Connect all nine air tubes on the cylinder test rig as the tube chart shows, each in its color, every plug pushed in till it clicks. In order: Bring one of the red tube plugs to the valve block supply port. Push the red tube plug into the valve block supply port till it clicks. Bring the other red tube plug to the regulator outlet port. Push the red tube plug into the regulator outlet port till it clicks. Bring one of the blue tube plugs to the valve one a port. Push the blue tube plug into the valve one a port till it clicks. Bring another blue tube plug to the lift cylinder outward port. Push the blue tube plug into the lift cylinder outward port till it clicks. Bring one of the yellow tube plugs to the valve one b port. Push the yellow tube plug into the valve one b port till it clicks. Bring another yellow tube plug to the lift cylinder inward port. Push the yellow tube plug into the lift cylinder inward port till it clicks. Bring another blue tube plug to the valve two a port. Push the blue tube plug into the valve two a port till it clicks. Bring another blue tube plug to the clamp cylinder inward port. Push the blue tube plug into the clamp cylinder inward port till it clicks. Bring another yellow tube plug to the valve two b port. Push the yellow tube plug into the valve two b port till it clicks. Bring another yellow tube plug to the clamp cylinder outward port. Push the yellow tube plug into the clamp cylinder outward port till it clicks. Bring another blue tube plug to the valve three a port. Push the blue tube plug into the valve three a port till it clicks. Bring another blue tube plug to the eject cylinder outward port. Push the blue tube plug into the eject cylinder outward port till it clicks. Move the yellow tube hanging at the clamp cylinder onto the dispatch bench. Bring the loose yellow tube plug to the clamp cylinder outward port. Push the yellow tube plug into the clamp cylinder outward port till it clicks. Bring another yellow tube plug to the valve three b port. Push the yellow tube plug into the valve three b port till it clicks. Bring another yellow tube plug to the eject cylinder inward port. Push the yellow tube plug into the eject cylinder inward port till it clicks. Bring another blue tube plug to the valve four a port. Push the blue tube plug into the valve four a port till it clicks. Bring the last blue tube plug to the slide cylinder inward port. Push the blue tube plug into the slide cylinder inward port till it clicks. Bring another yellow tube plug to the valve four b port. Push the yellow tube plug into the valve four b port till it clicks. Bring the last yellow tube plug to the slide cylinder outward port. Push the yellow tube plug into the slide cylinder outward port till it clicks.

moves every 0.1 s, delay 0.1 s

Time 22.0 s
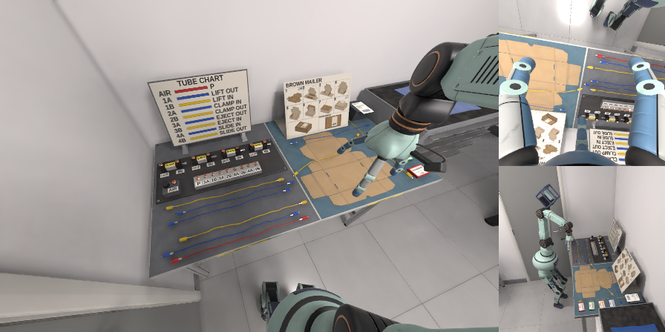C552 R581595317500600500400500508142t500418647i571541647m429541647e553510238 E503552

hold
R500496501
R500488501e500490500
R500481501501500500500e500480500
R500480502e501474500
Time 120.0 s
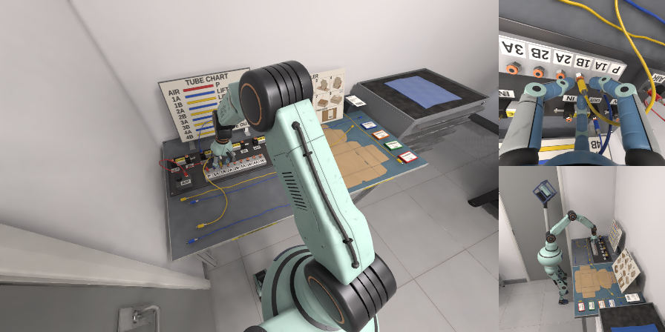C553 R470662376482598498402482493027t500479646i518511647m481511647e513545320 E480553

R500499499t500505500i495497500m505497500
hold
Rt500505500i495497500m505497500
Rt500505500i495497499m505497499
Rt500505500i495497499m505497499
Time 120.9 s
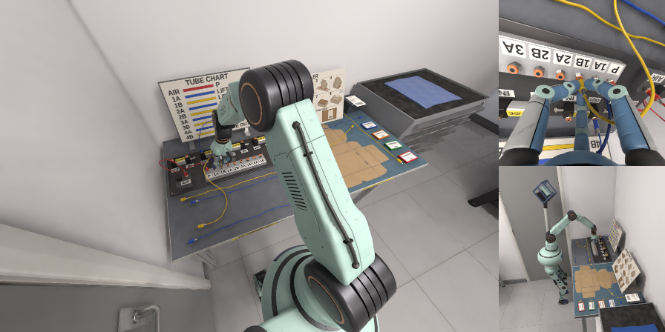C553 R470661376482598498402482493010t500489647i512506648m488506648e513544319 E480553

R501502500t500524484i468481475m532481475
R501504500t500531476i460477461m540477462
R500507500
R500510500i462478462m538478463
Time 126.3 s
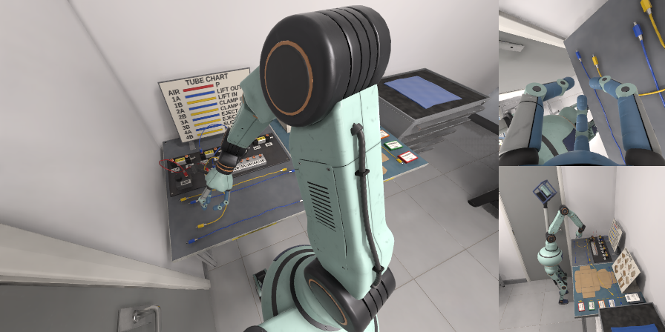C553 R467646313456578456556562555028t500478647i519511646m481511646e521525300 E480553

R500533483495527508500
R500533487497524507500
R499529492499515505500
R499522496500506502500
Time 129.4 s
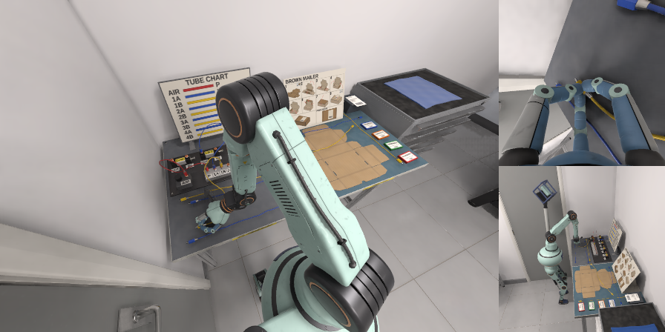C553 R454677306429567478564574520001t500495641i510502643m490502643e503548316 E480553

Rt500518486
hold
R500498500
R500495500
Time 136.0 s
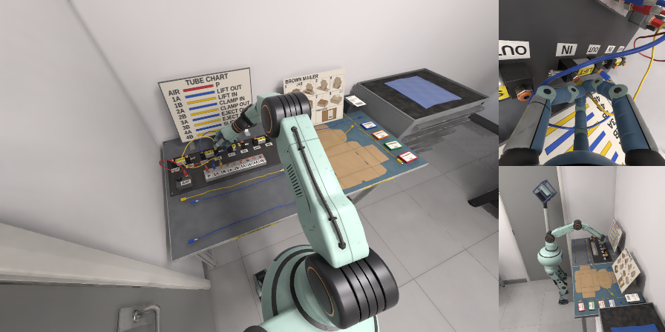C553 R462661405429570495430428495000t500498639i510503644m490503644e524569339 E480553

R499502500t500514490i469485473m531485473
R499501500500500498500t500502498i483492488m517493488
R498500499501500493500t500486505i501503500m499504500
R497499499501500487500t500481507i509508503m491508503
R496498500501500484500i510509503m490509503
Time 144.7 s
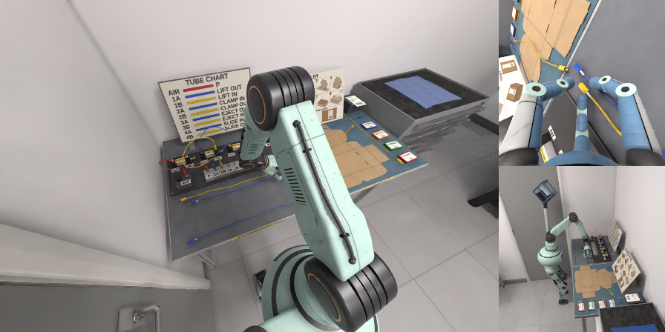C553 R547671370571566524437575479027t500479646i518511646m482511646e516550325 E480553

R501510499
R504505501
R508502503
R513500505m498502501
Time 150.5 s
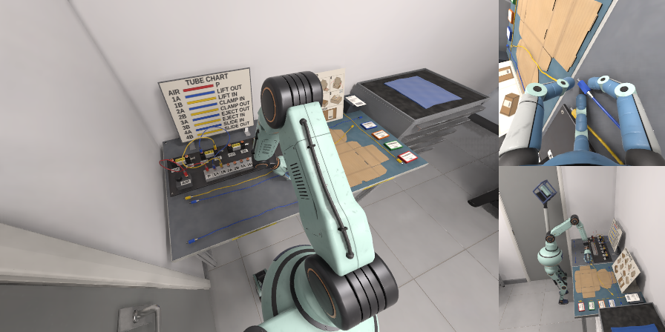C553 R560676374571566523437575480025t500479647i517509646m482509646e523553331 E480553

hold
Ri506506502
hold
hold
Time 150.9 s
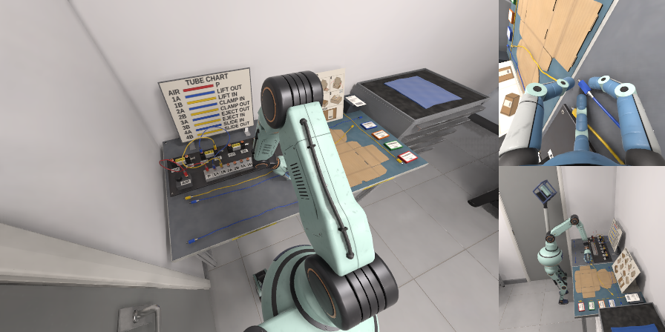C553 R560676374571566523437575480026t500479647i518510646m482510647e523553331 E480553

R501503500t500511500i492497501m508497501
R501504500t500509497i490495496m510495496
Rt500520489i474486484m526486484
Rt500529480i464480469m536480468
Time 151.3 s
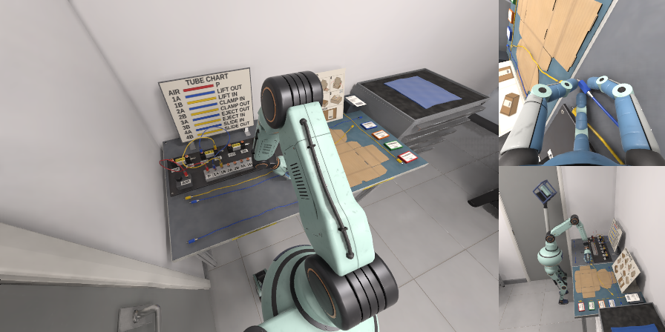C553 R560676374571566523437575479014t500486646i514507646m487507647e524553331 E480553

Rt500526482i465482469m535482468
Rt500521485i466484470m534484469
Ri466484469
Rt500519486
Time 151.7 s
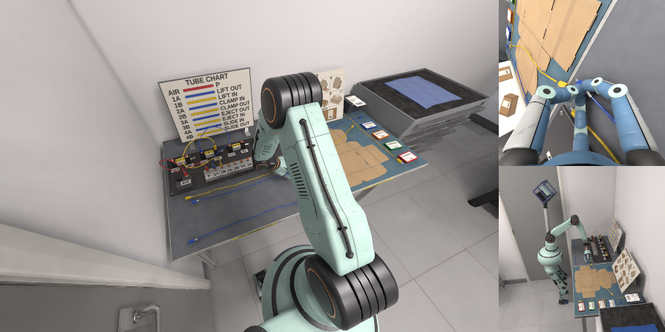C553 R560677374571566523437575479000t500497640i510502644m490502644e524554331 E480553

R500498501
R500495500
R500489500
R500485500
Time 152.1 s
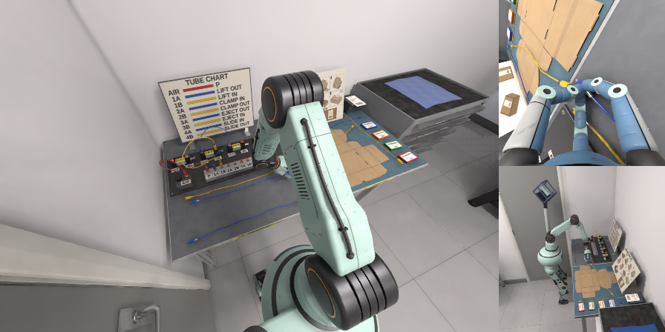C553 R560675374571566523437575479000t500497640i510502644m490502644e524553330 E480553

R500484500
R501485500
R500491500
R500496500
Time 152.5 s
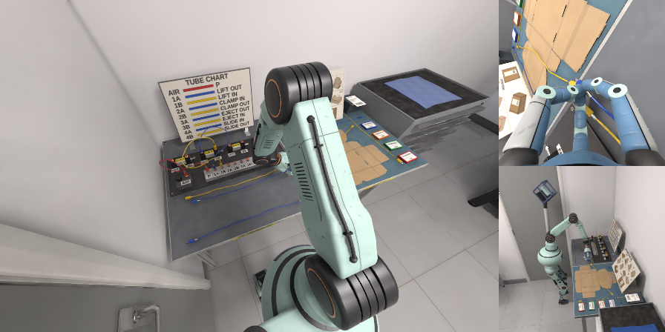C553 R560668374571567523437575479000t500497640i510502644m490502644e525548327 E480553

hold
hold
hold
R499487500500501502500
R497471501499501504500
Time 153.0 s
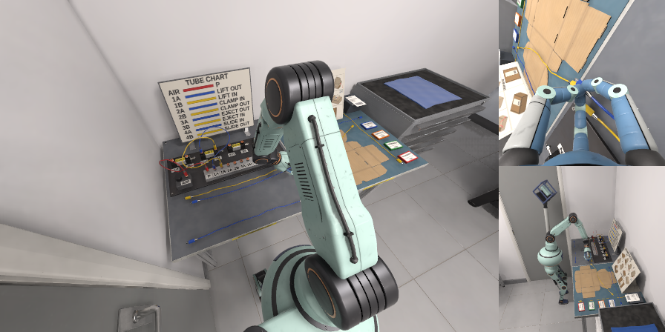C553 R560668374571566523437575479000t500497640i510502644m490502644e525547327 E480553

R491458501497502510500
R484452501494503516500
R473450503493503521500
R463453504492504526500
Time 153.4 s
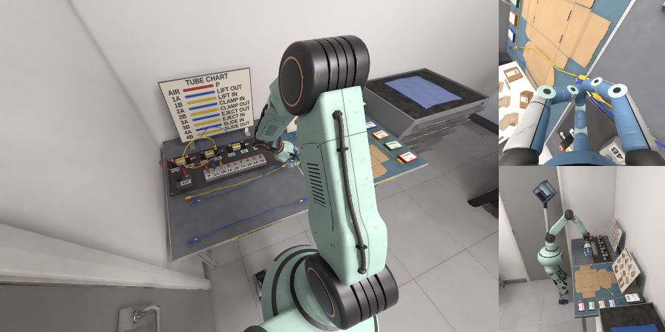C553 R556652374562577518426564479000t500497640i510502644m490502644e530533315 E480553

R454461504492504529500
R448468505492504530500
R445476505492504531500
R446486505492504532500
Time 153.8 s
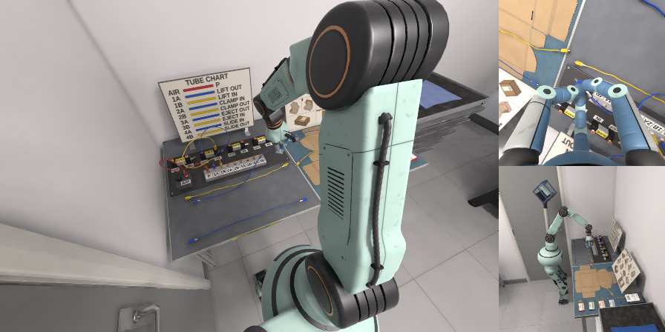C553 R536635375527596507406528479000t500497640i510502644m490502644e535524304 E480553

R444493505493505533500
R445500504493505532500
R445508503494504532500
R445515503495504533500
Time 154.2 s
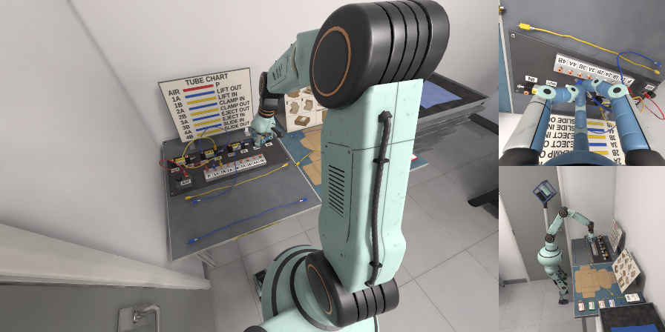C553 R511632377482598497403482485000t500497640i510502644m490502644e537525307 E480553

R449524503496505532500
R454533503496505531500
R464539502497504524500
R476539502499502515500
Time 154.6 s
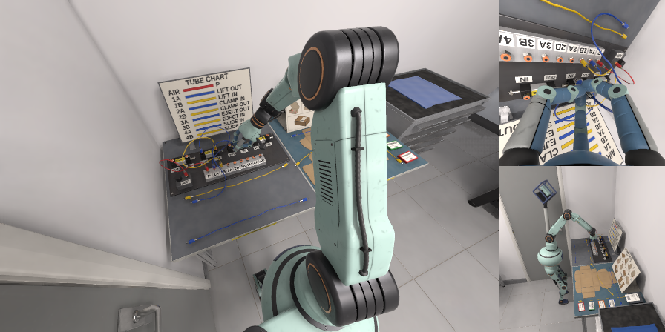C553 R487641379440580494421439493000t500498640i510502644m490502644e536534318 E480553

R486534500500501508500
R494525499
R499514499
R500506500
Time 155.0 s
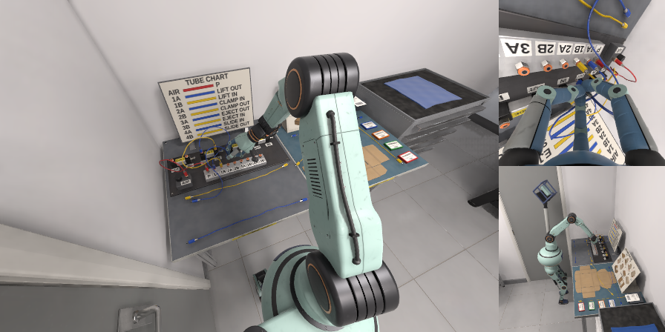C553 R480654379429571495430429494000t500498640i510502644m490502644e534544327 E480553

R500502500
hold
hold
R500501500
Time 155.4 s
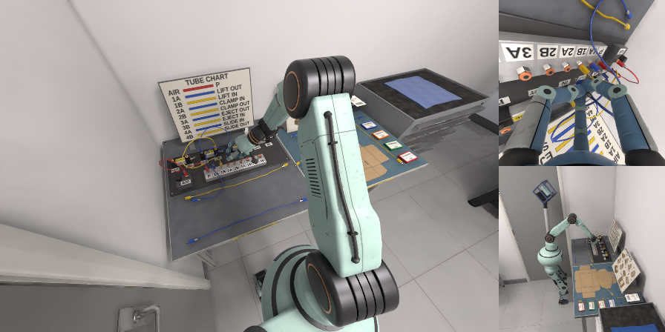C553 R480655379429570495430429494000t500498640i510502644m490502644e534545328 E480553

hold
hold
R500506500499500500500
R499513499499500501500
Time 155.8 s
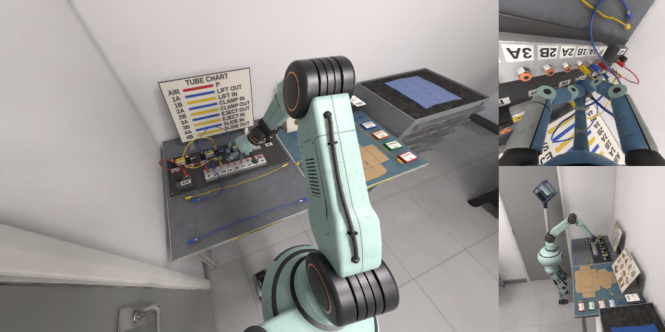C553 R480656379429570495430429494000t500498640i510502644m490502644e534545328 E480553

R499513499
R500509500
R501508500
R500508500
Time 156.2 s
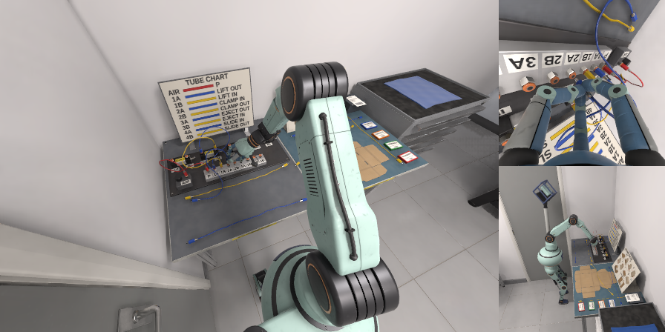C553 R480661379429570494430428495000t500498640i510502644m490502644e533549330 E480553

R500507500
R500507500
hold
hold
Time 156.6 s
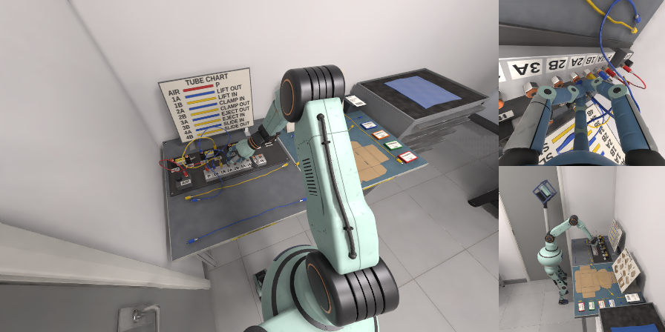C553 R480663379428570495431428495000t500498640i510503644m490503644e533550332 E480553

hold
R499502500t500515489i468485472m532484472
R499500500500500498500t500502498i482493487m518492487
R498499500500500492500t500486505i501504500m499503500
R497499499501500487500t500481507i508508503m491508503
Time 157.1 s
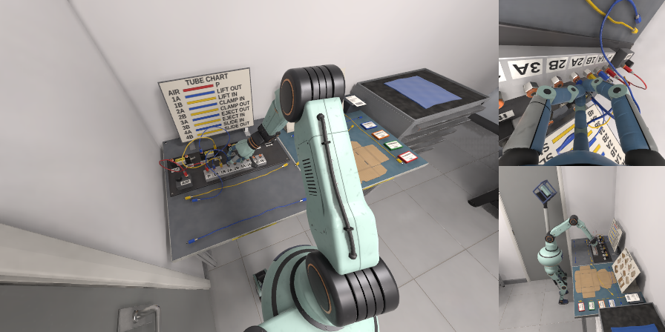C553 R480663379430571495429430495000t500496640i510503644m490503644e533550331 E480553

R496498499502500484500i510510503m490510503
R496497500502500483500i509508503m490509503
R495497500501500483500i504502501m496503501
R495498500501500483500t500499500i500499500m500499500
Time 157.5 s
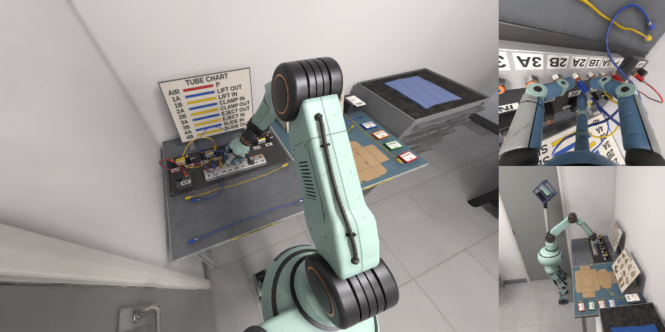C553 R479662379449586496415448494029t500479647i519512647m480512647e528545326 E480553

R495497500502500484500
R495497500502500484500
R496499499502500484500
R497499500502500485500
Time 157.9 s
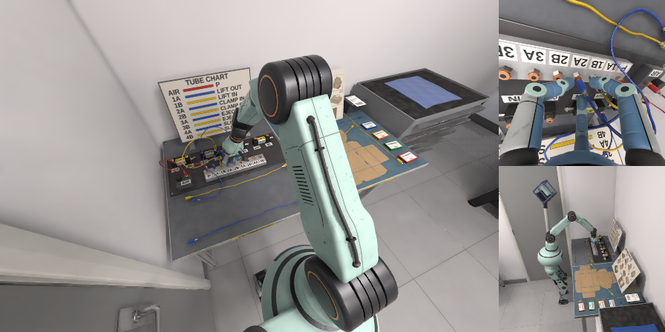C553 R478662379471596497405470493028t500478647i519511647m481511647e521543322 E480553

R499500500501500490500
R500500500
R500500500500500499500
hold
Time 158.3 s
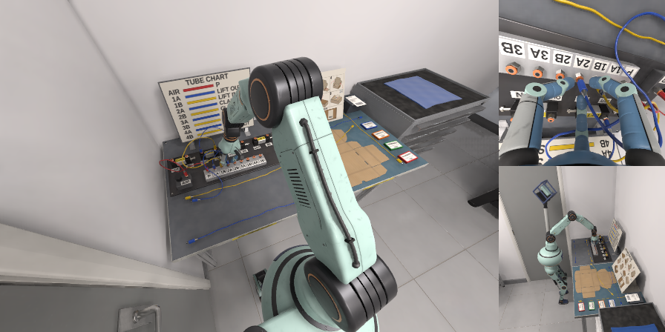C553 R478662379482598498402482493028t500478647i519511647m481511647e517544321 E480553

R500500499500500499500
hold
R500500500500500500500
hold
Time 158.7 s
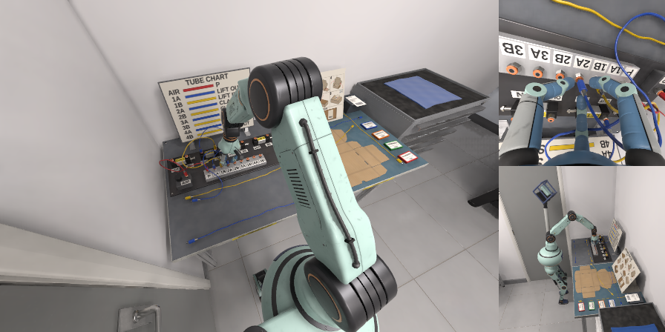C553 R478662379483598498402483493028t500478647i519511647m481511647e517544321 E480553

hold
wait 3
R499500500t500505500i495497500m505497500
hold
R499501500t500505500i495497500m505497500
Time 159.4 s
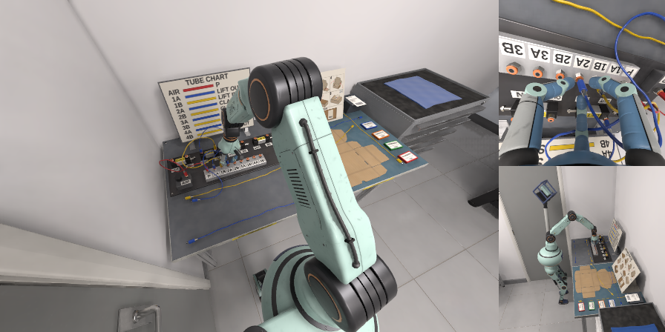C553 R477662379483598498402483493025t500479647i518510647m482510647e517544321 E480553

Rt500505500i495497500m505497500
Rt500505500i495497500m505497500
Rt500505500i495497500m505497500
Rt500506499i499499499m506497499
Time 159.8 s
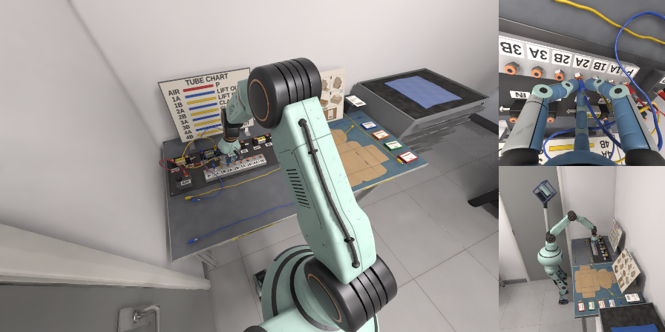C553 R477662379483598498402483493011t500486647i512507647m488506647e517544321 E480553

Rt500508496i489494494m511494494
Rt500521488i473485481m526485481
R501501501t500525483i468482474m531482473
R501504501t500525484m531482474
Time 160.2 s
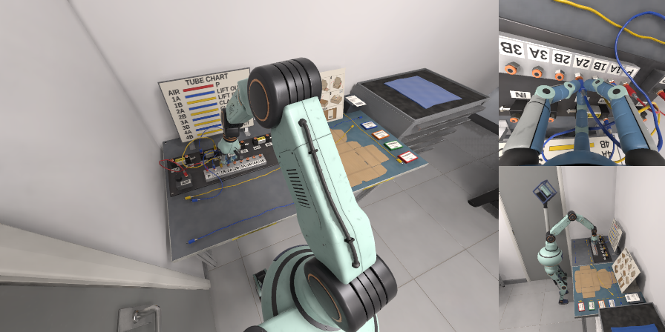C553 R477662379483598498402483493007t500489647i510506647m490505647e517544321 E480553

R500507500
R500510500t500525484i468481473m532482473
R500513500t500528481i465479469m535480468
R500513500t500530478i463478464m537478463
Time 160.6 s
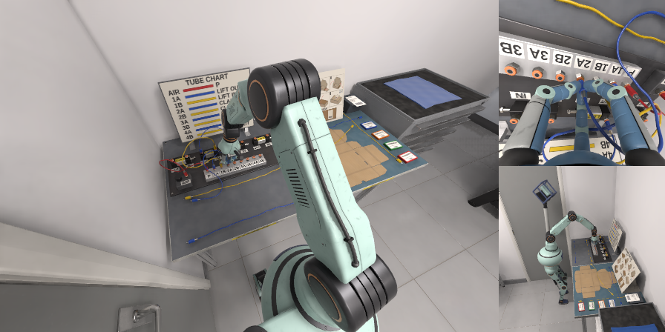C553 R477663380482598499402482493005t500490646i509506646m491505647e516545322 E480553

R499512500t500531477i461477462m538477461
R499513500
R499511500
R499507500
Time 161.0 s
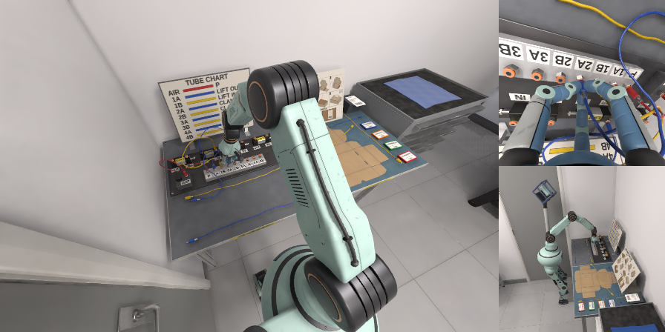C553 R477664380482598499402482493005t500491645i509506646m491506646e516546323 E480553

R499503500
R499500500
R499498500
hold
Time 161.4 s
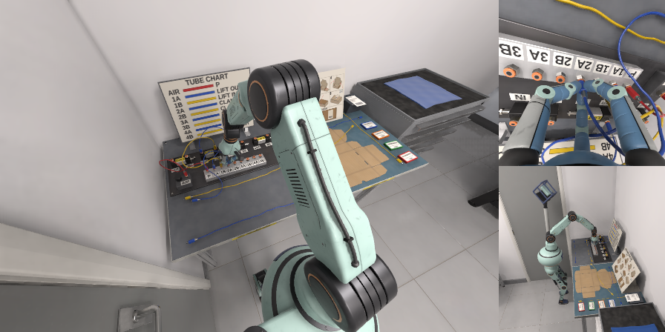C553 R478664379482598498402482493005t500491645i509506646m491505646e517545322 E480553

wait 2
Rt500530478i462478463m538478463
R499500500t500520486i472484476m528484476
Rt500502496i493496493m507496493
Rt500490501i508504500m492505500
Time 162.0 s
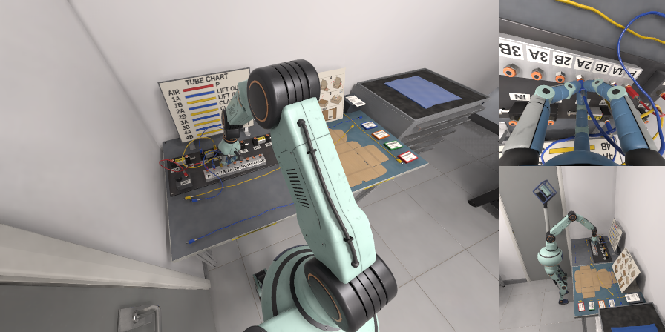C553 R477664379483598499402483493006t500489646i510505646m491505647e517545322 E480553

R500498500t500489501i510506500m490507500
R501495500t500489502i510507502m489507502
R501493500t500496501i505503501m495503501
R500489500i501501500
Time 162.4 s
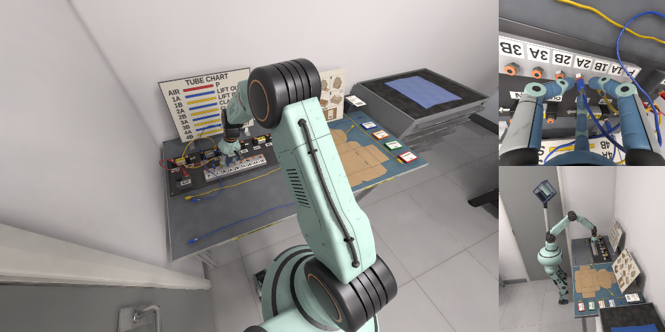C553 R478662379483598499402483493029t500477647i519511646m481511647e517544321 E480553

R500481500i499500500
R500471499t500501500
R500458498
R499451496500502499500
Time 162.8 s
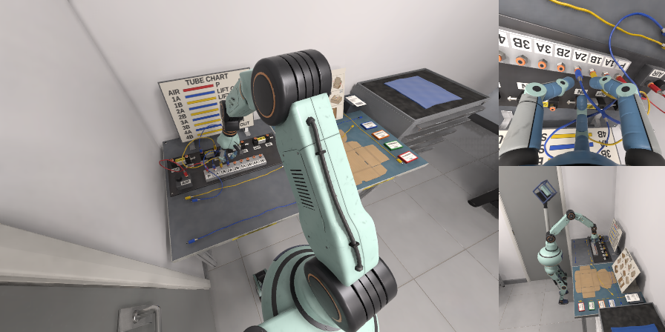C553 R478652379483598499402483493028t500478647i519511646m481511647e518540318 E480553

R497456492500512496500
R496467489499522493500
R495477487498527491500
R493481485497530490500
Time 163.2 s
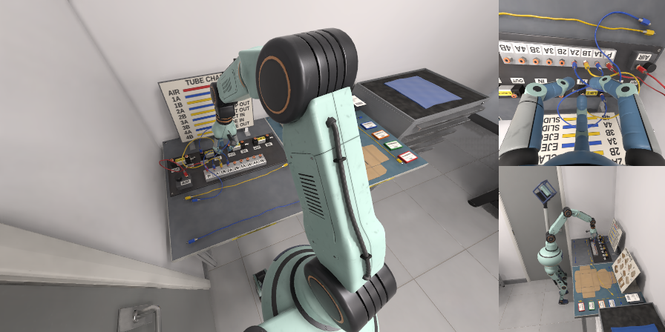C553 R476635375489599501402489515028t500478647i519511646m481511647e520532309 E480553

R492486483496531490500
R492490483496530491500
R492494482495530491500
R492497482494530492500
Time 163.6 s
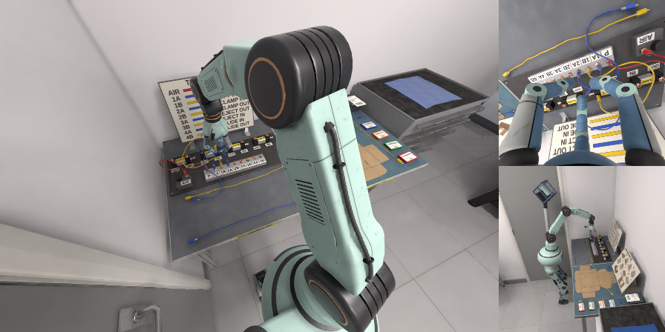C553 R474629368503600498418504557028t500479647i519511646m481511647e516530305 E480553

R491499481493530493500
R491501481492530494500
R491503482491530495500
R492504482491530496500
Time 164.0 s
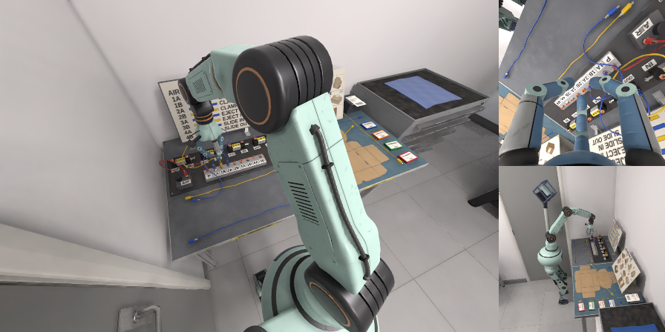C553 R470629360509598484452519586028t500478647i519511646m481511647e512533306 E480553

R492505483490529497500
R492507483490530498500
R492509483490530499500
R493510483490530500500
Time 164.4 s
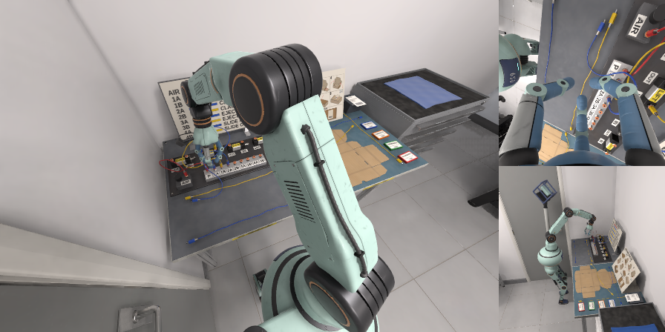C553 R466631351502594467494533594028t500478647i519511646m481511647e511536309 E480553

R494511483490530502500
R493512484490530503500
R493513484490530504500
R494516484491530504500
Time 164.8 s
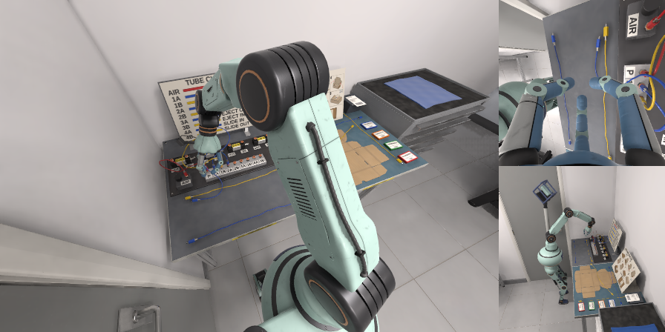C553 R462636344482588457534547582028t500478647i519511646m481511647e513535310 E480553

R495518485492530505500
R495519485493530507500
R494520485493529508500
R494523485494529508500
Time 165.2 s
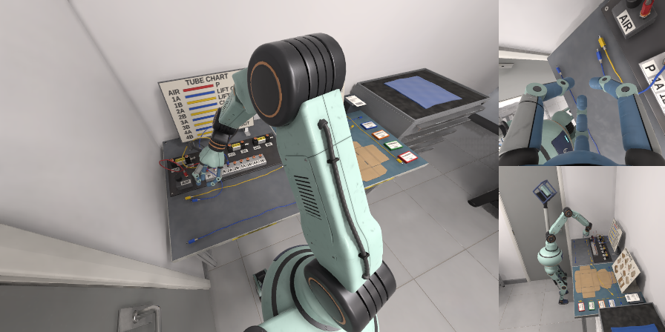C553 R458644337456581461560559554028t500478647i519511646m481511647e517533309 E480553

R495527487495530509500
R496529488496530509500
R496530490497527508500
R496528492499522507500
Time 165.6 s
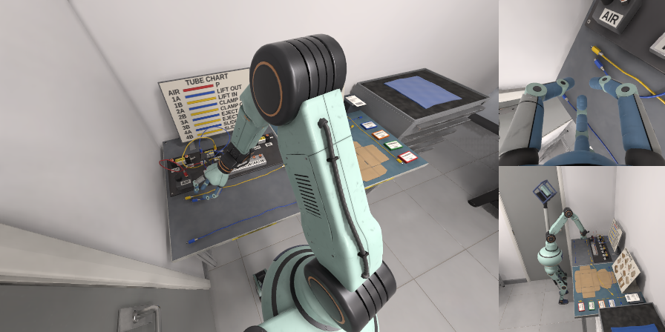C553 R455655332432571480568570520028t500478647i519511646m481511647e518533310 E480553

R497525495500515505500
R498521498500507502500
R498512499500502501500
hold
